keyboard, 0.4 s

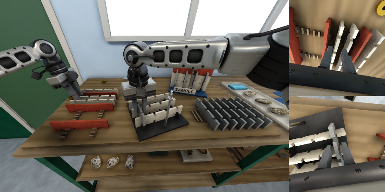R -19 270 286, 0 100 -1, -94 0 -35, 24. L -325 270 385, 21 98 1, -5 0 100, 24. Base. Head 10 36. Camera 1213, 0 58 81, 100 0 0

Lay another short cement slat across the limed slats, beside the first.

R> d5 r42
